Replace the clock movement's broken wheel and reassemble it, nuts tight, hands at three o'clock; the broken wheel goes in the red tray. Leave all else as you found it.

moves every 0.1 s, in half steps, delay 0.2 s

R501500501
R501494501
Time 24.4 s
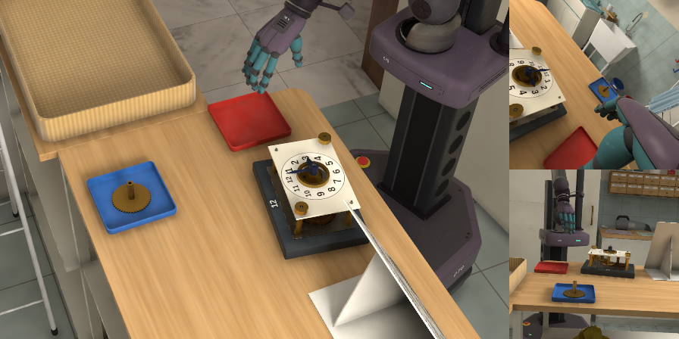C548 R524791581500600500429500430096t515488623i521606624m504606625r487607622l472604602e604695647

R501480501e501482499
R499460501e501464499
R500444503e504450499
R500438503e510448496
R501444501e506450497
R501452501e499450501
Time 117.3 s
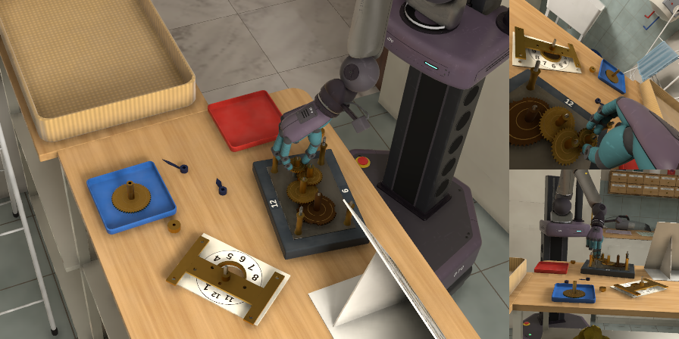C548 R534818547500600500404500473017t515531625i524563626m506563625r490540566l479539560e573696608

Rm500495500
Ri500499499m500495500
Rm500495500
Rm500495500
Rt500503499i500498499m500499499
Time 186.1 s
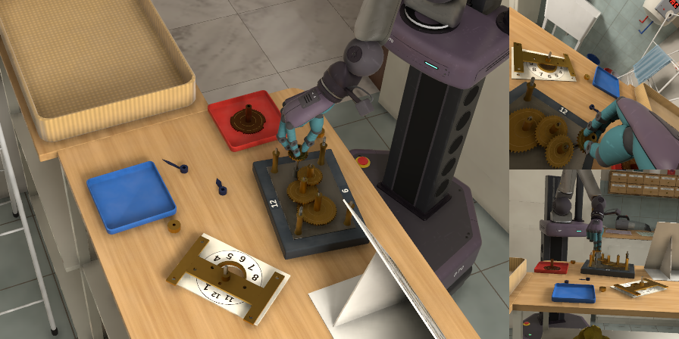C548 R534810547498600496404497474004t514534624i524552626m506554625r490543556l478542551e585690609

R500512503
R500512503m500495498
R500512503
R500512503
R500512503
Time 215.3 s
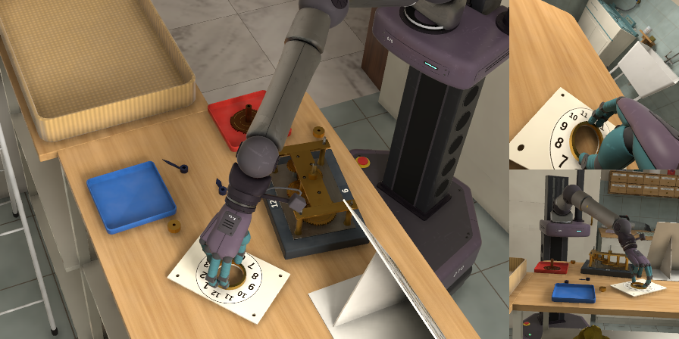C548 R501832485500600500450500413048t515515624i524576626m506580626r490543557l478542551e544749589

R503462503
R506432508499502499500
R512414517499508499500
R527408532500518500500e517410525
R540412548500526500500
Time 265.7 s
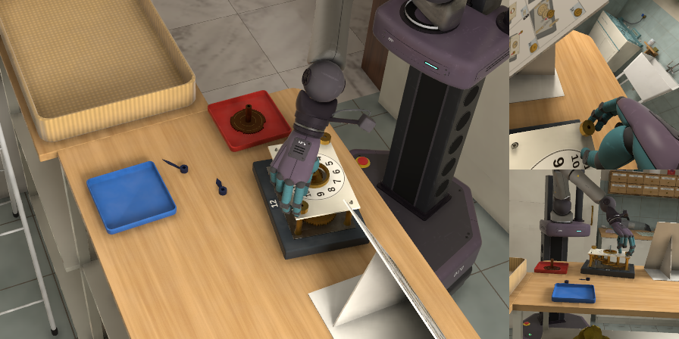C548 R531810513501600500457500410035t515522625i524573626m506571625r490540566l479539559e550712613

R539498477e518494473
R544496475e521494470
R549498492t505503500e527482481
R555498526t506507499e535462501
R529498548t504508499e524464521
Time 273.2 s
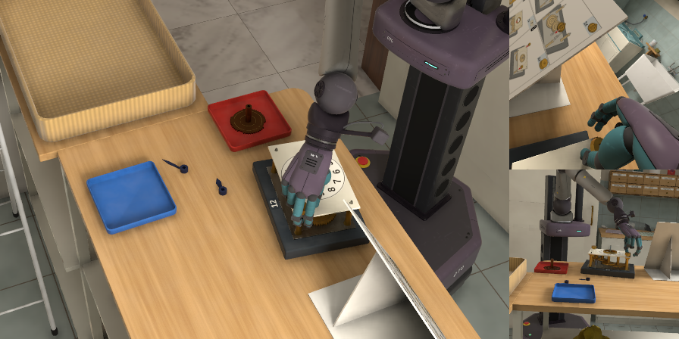C548 R541810508501600500457500410033t516523624i524571626m506572625r490540566l479539559e556708608

R437502533m499495499e466518534
R450500496e469530506
R470500459i498494499e476540476
R504500450m501500500e493528465
R528500471i500499500m500501500e510504473
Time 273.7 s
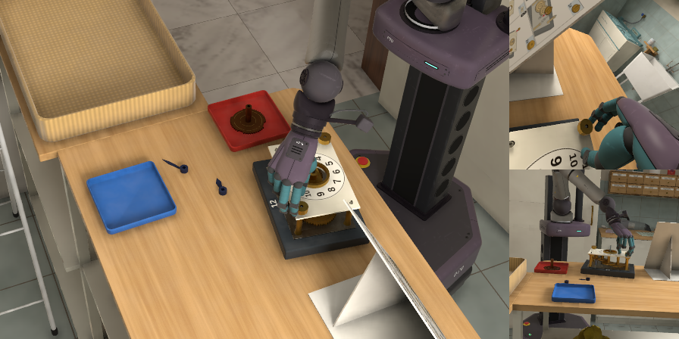C548 R530810512501600500457500410034t515523624i524573626m506571625r490540566l479539559e549712612

R528496494e514492486
Re510494493
Rt505503500
Rt506504500
R503498500
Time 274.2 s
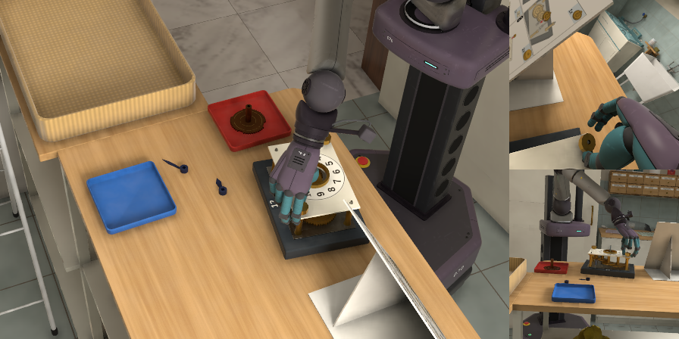C548 R533810507501600500457501410037t511520624i524571626m506572625r490540566l479539559e551713609

Rt506505500
Rt505506499
R507498493t505507499
R520498480
R534498485t504508499
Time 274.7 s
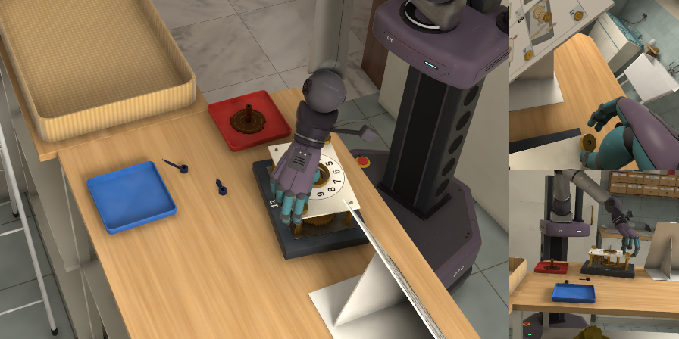C548 R533810507501600500457501410037t515519625i524571626m506572625r490540566l479539559e551713608

R548498516t504510499
R536496543t501508499e527462518
R499496550t497499500e503480528
R459498539t496496501e476504533
R441502537t497495501e464514537
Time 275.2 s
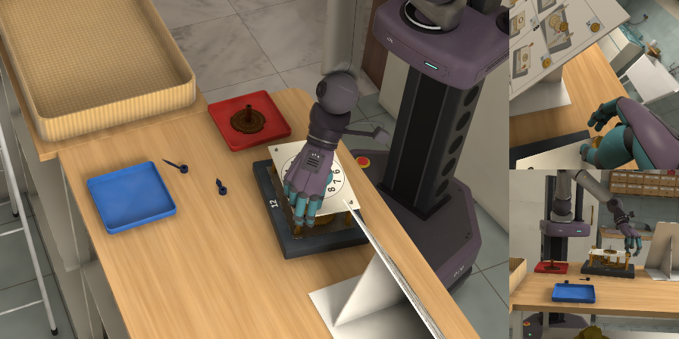C548 R541810509501600500457500410029t519527624i524571626m506572625r490540566l479539559e556708609

R441502523m500494499e465522527
R455500484m500495499e470536496
R478500454m500499500e481540471
R512500456e500520466
R535498473e515498470
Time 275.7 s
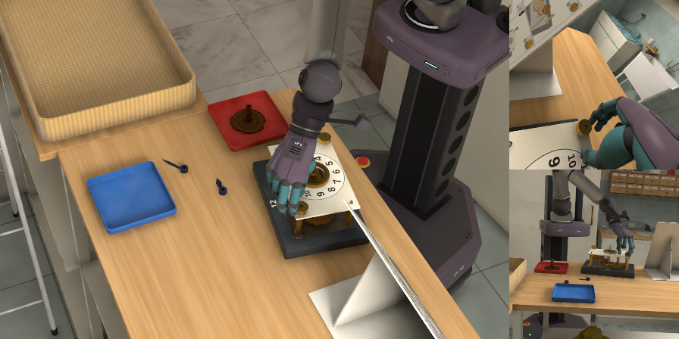C548 R530810511501600500457500410034t515522625i524572626m506570625r490540566l479539559e549713611

R542496477e519494471
R548496485e522488477
R554498516t506506499e532468495
R539498543t505508499e530460515
R499498547t501502500e506480525
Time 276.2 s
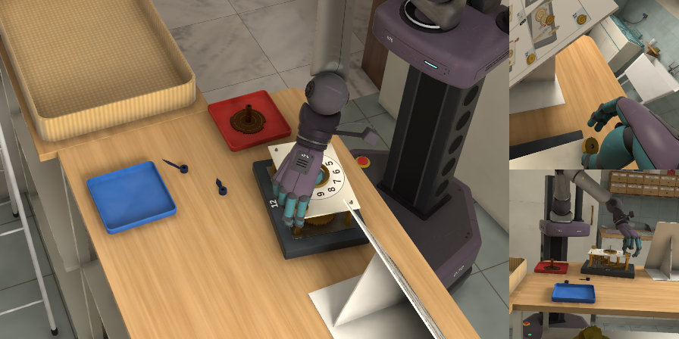C548 R537810505501600500457501410037t513519625i524571626m506571625r490540566l479539559e553711607

R459498539e479504533
R438500537t499499500e466516537
R439502525e465522527
R455500484m499495499e469536495
R481500454m500499500e480538469
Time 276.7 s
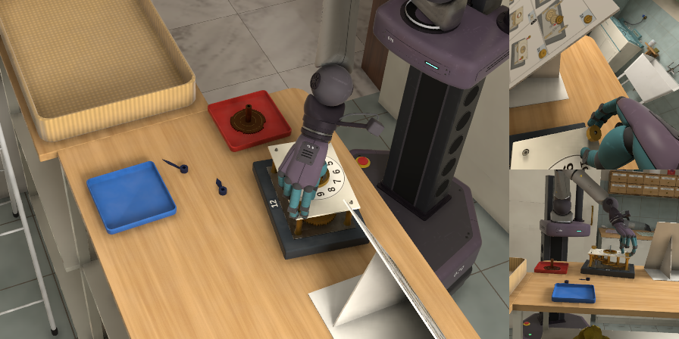C548 R533810513501600500457500410037t515523624i525576626m506572626r490540566l479539559e551710613

R512500456e500520466
R535498473e515500470
R542496477e519494471
R548496485e524488476
R553498515t506506500e534468494
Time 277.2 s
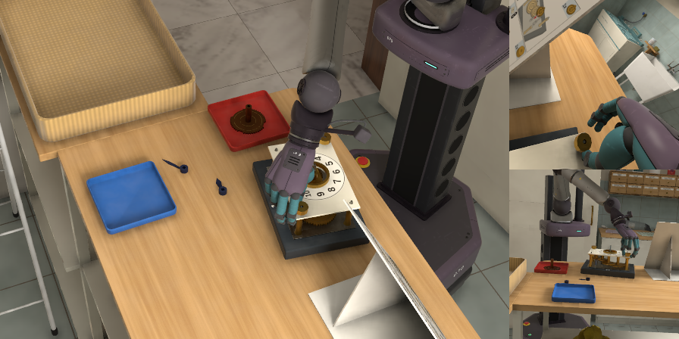C548 R533811507501600500457501410037t510519624i524571626m506571626r490540566l479539559e551713608

R537498542t505508500e530462515
R499498547t501502500e505480527
R459498539e479504533
R440500539t499499500e466514537
R439502525t499499500m499495498e466522529
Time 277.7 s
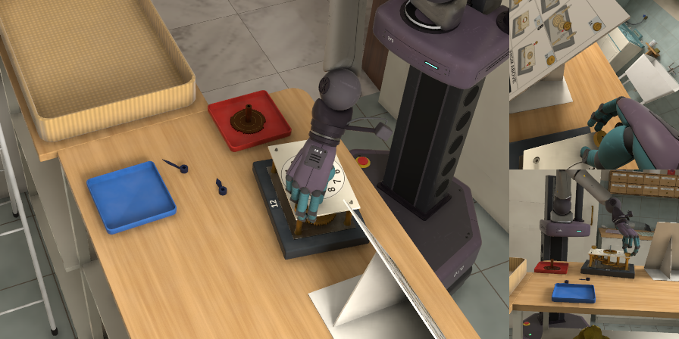C548 R540810510501600499457500410034t516523624i524571626m507574626r490540566l479539559e554708610

R455500484m499495498e470536496
R478500454m500499500e478540471
R512500456e498520465
R535498473m500501501e515498470
R542498477m500501500e521494470
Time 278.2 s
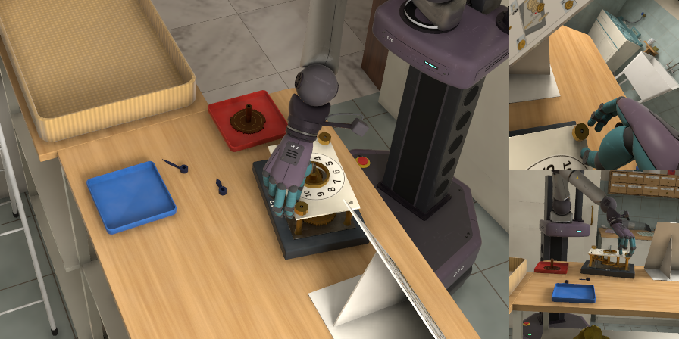C548 R530811508501600500457501410033t515522624i524571626m506571625r490540566l479539559e549714610

R548496485t504502500e525488477
R554498516t507506500e532468495
R540496542t507508500e530460515
R499498547t501503500e506478525
R459498539t499500500e481504531
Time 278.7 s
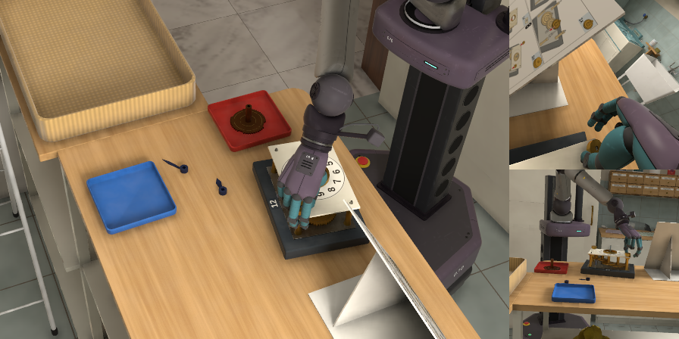C548 R539811506501600500457500410035t515522625i524571626m506572625r490540566l479539559e555709607

R438502537e466516537
R437502525m499495499e464522529
R455500484m499495499e467536496
R483498458i499494499m500499500e481536473
R519500469i500499500e505510472
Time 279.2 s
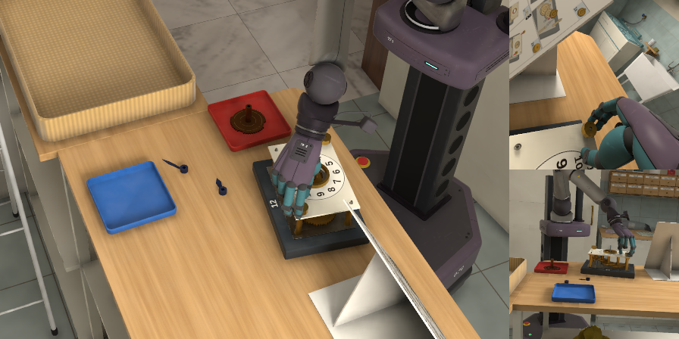C548 R531811513501600500457500410035t515523625i524574626m506572625r490540566l479539559e550711613

R538498495e520486486
R531496511
hold
R501500504
hold
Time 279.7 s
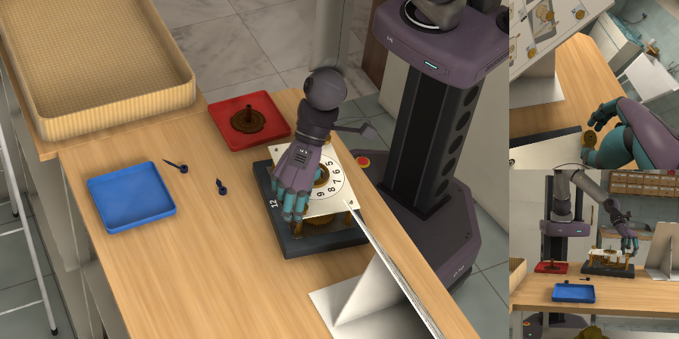C548 R535811509501600500457500410034t515522625i524571626m506571625r490540566l479539559e552711610

hold
R501500501500470500500
R501500501500440500500
R497500503500416500500
R497496503499408499500e393658561
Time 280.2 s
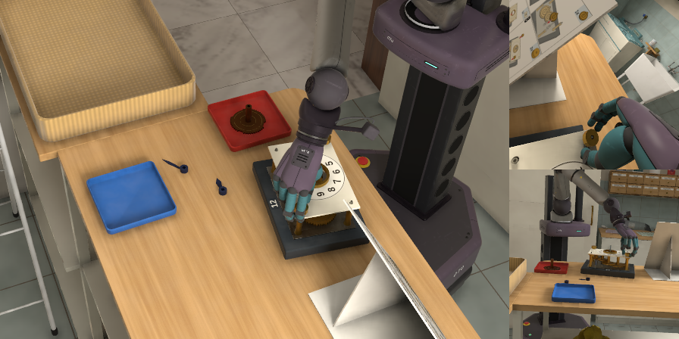C548 R535811509501600500465501406034t515522625i524571626m506571625r490540566l479539559e546716613

R499494501499404499500
R500496503499406499500
R500498503497432500500
hold
R501498501499488499500
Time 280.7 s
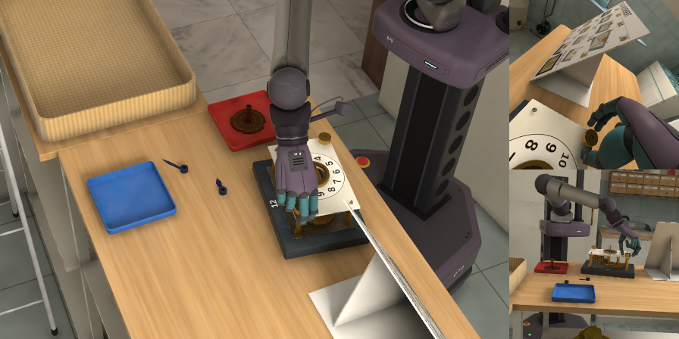C548 R535811509501600501532501405034t515522625i524571626m506571625r490540566l479539559e529746620

hold
hold
hold
Rt500505500i500494500m500495500
Rt500506500
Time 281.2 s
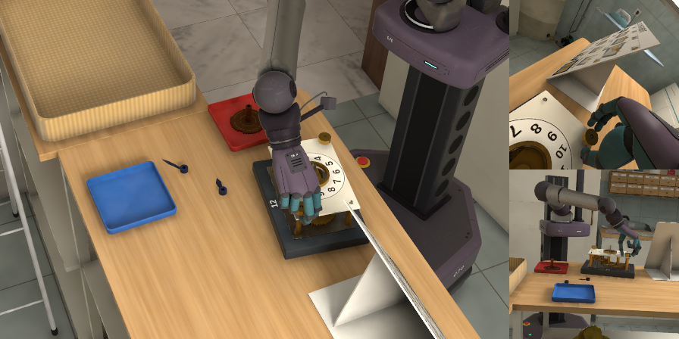C548 R535811509501600500541500409034t515522625i524571626m506571625r490540566l479539559e529748620

Rt500506500i500494500m500495500
Rt500505500i500494500m500495500
Rt500500499i500494500m500495500
Ri500498500m500495500
Rt500507499i499496499m500498499
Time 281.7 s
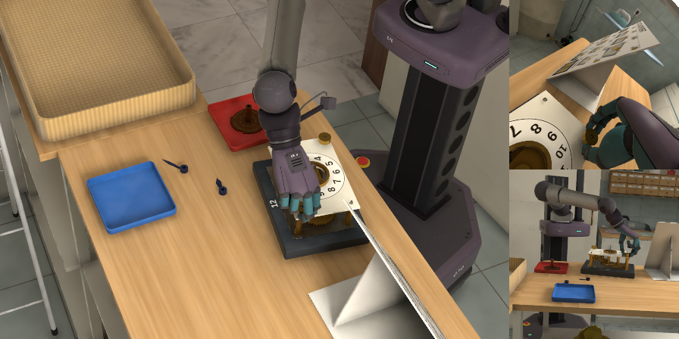C548 R535811509501600500541500409021t515527625i524563626m506564626r490540566l479539559e529747620

Rt501520495i498491497m499494497r500500498l500501498
Rt503529491i498486495m499490495r500500497l501500497
Rt503531488i497484494m499488494l501500497
R501498501500502500500m500487494r500500497l501501497
R501498501500518500500t504527490m500488495r500500497l500500498
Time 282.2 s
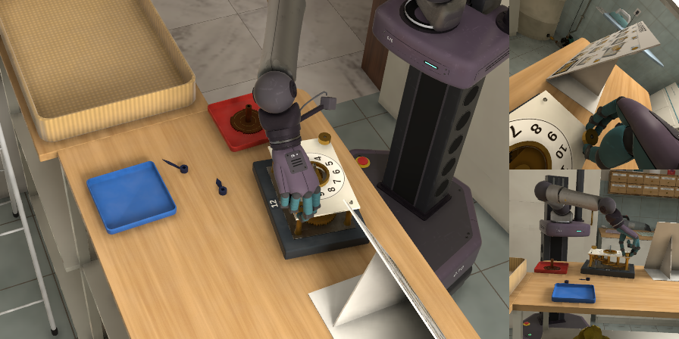C548 R535811509501600500541500409018t514530624i524562626m506562625r490540564l479539557e529748620

R501498501501536501500t504521494i498488496m500491497r500500497l500500498e507462510
R501498501500550503500t505523492i498487495m499491496r500500497l500500498
R501498501499556501500t506526491i498486495m499489495l500501498
R500498503499558501500t506529489i497485495m499487494r500501497l500501498
R501498501500558500500t507530488i497485494
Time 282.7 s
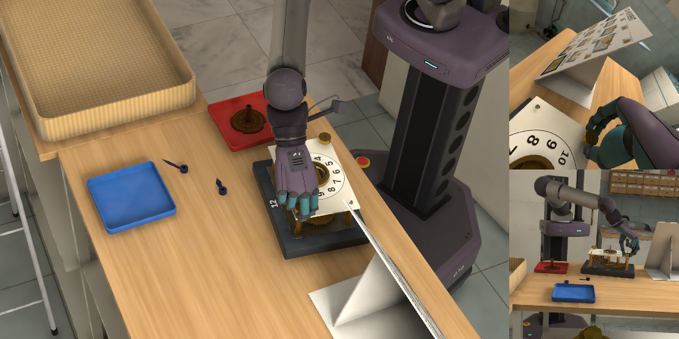C548 R535811509501600501517501401018t513529625i524562626m506563625r491540559l479540553e531738621

R501498501500558500500r499501498l500501499
R500498500500558500500r499501499e567408460
R499498501500558500500
R499498501500556500500
R499498501500546500500i497486495m500486493r500502499l500501500
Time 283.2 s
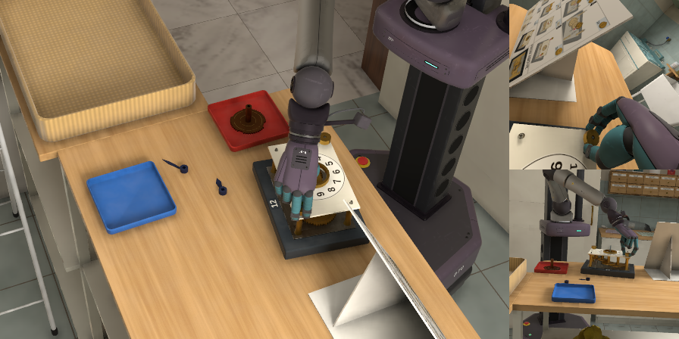C548 R535811509501600501474501404017t513530624i524560625m506563625r490542557l478541551e544718614

R497496503499534501500
R500498503500492500500
hold
Rt509530488i498487495
hold
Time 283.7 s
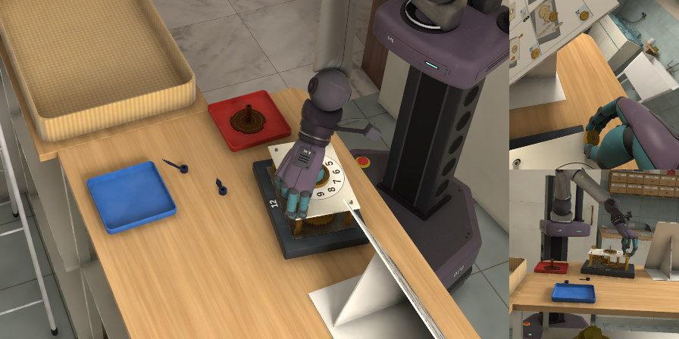C548 R535811509501600500461501408017t514530624i524561625m507563625r490543556l478542551e550712610

hold
R501500501500512500500
R501500501500524500500
R501498501500532500500e542474468
R500498503500534500500
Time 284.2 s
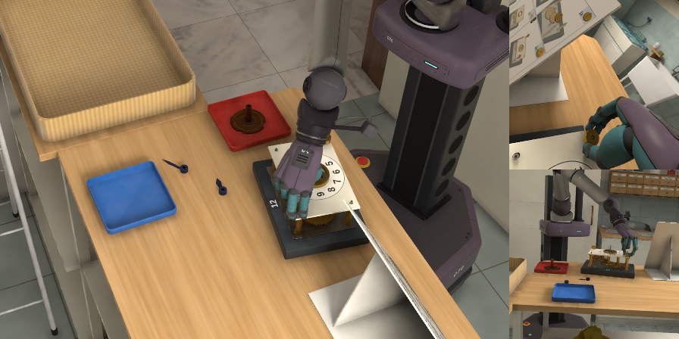C548 R535811509501600500457501410017t515530624i524560625m507563625r490543556l478542551e552711609

R500498503500534500500
R500498503500534500500
R500498503500528500500
R500498503499520501500
R499498504499514501500t509529488m498483493
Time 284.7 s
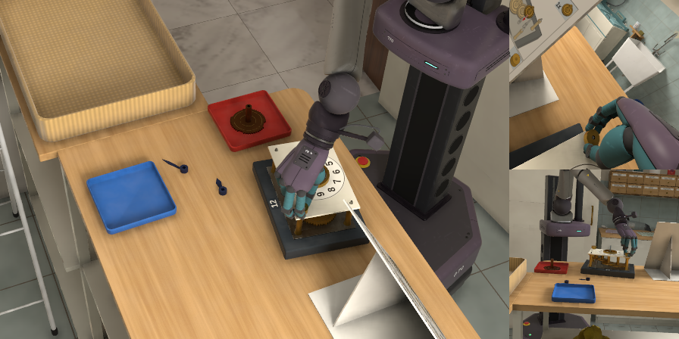C548 R535811509501600500437501423017t513530624i524560625m507564625r490543556l478542551e561706603

R500498503500512500500
R499498504500514500500
R500498503500500500500
Rt510529488i497487495m500485493
hold
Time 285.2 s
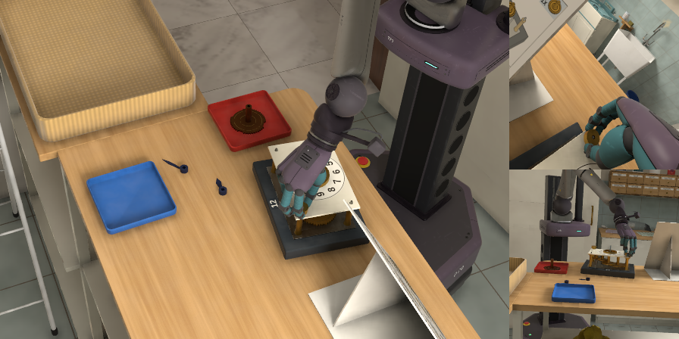C548 R535811509501600500431500428016t513531624i525560625m505563625r490543556l478542551e564705601

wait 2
Rt509525491i497488496m501487495
Rt504511497i498495498m501495498
Rt500499500i500501500m500501500
Rt500497500i500503500m499502500
Rt500496500i500505500m499504500
Rt501492500i500510500m500509500r500498503l501498502
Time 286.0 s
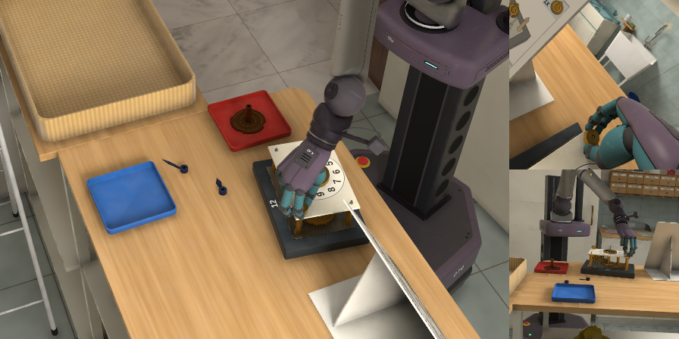C548 R535811509501600500432500426020t513528624i525562625m505565625r490543556l478542551e563705601

Rt501494500i499509500m501508500r500499503l500499503
Rt501497500i499505500m502502500r500498506l500498505
Rt501500500i499501500r500500504
R500488503r500500502
R500474503r500500502l501500502
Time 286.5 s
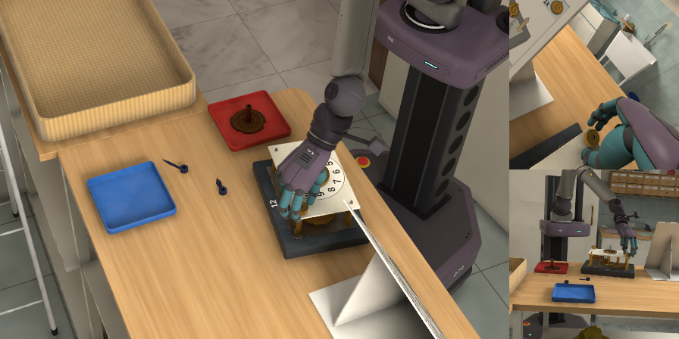C548 R535811509501600500432500426035t514522624i524572625m506572625r490541562l478540556e563705601

R494456509r500500502
R483446517500504500500r500500502l500500502
R459460536500512500500r500500502l500500502
R436488555500522500500e492490528
R417514570500528500500r500499501e489498523
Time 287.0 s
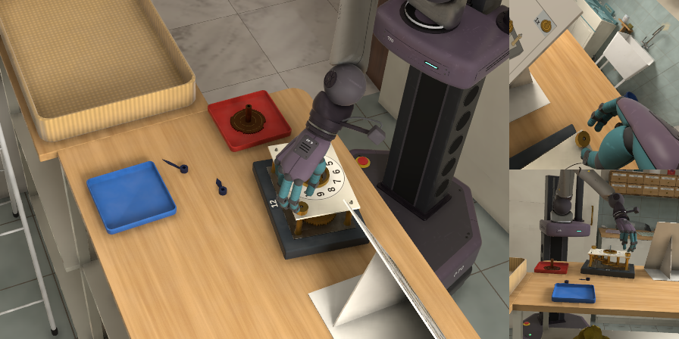C548 R531803512501600500429500429034t515522624i524571625m506571625r490541565l478539559e564702606

R412528576500530500500r500499501e487502516
R413538575500530500500e487508507
R416548572500532500500e484514496
R423562567501532501500e483522483
R430572560500532503500e481530473
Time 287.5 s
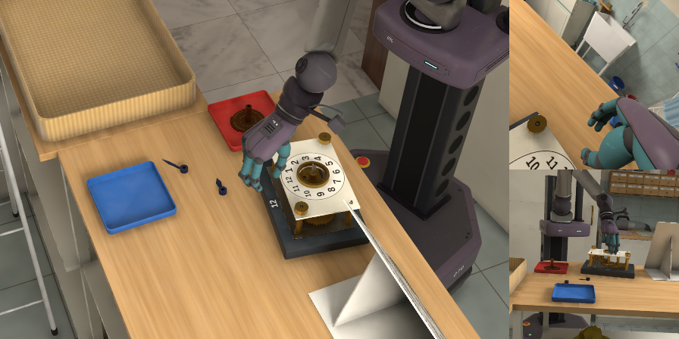C548 R514809526501600500416501445034t515522624i524571625m506571625r490540566l478539560e561703609

R436578555500530503500e480536466
R440580553499530501500
R448570544500526500500
R462558536501520501500
R476536522501512501500
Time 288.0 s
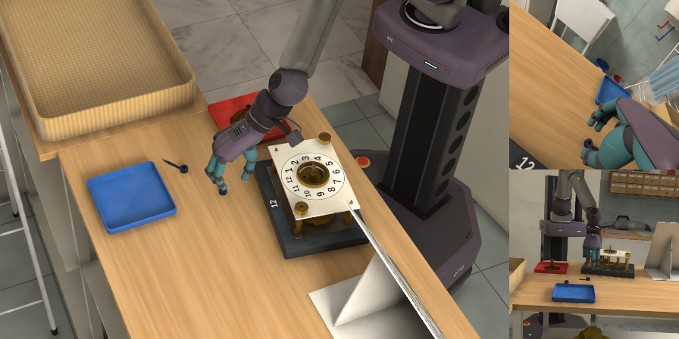C548 R500826538500600499406500466034t515522624i524571625m506571625r490540566l478539560e556710603

hold
R499504504
hold
hold
R501508501500498500500
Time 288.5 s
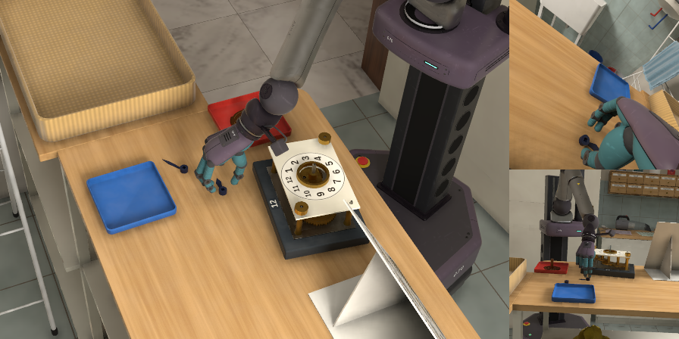C548 R497831541500600500404500471034t515522624i524571625m506571625r490540566l478539560e555713601

R501518501500494500500
R501526501500492500500
R501524501500492500500
R500516503
hold
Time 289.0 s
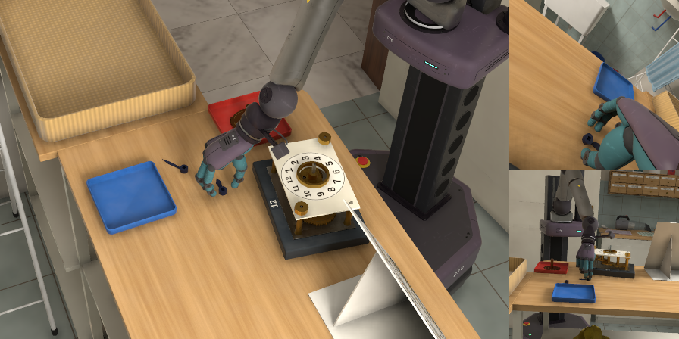C548 R497835541500600500406500467034t515522624i524571625m506571625r490540566l478539560e555715599

hold
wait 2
Rt500505500i500495500m500495500
hold
Ri500495500m500495500
Rt500505500i500495500m500495500
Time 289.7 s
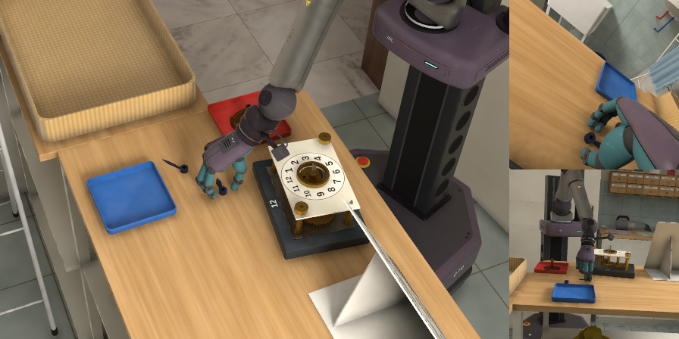C548 R497835541500600500406500466028t515524624i524568625m506567625r490540566l478539560e554715599

Rt500505500i500495500m500495500
Rt500506500i500495500m500495500
Rt500506500i500495500m500495500
Rt500506500i500495500m500495500
Rt500507499i500495500m500495500
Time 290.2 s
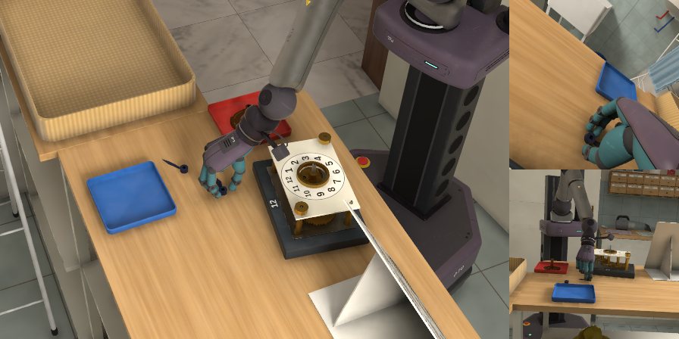C548 R497835541500600500406500466017t515529625i524560625m506560625r490540566l478539560e554715599

Rt500508499i500494500m500497500
Rt500504499i499497500m500499499
Rt501511497i499497498m500496498r500500499l501500499
Rt502517495i498495497m499493497r500500497l501500497
Rt502521493i498492496m499491496
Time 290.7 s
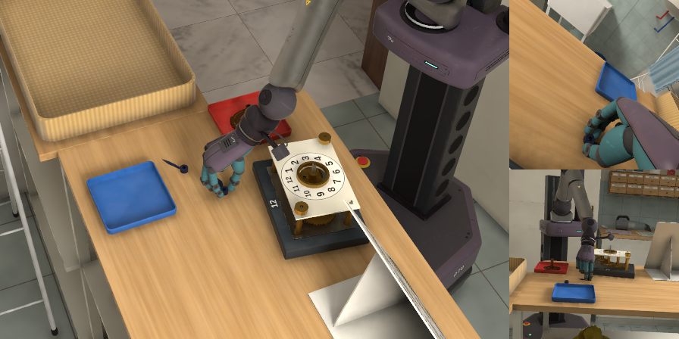C548 R497835541500600500406500466012t514530625i524556626m506557626r490540566l479539559e554715599

Rr500500497l500500497
R501498501i498491497r500500497
R501492501r500500497l501500498
R501480501r500500497l501501498
R504462501
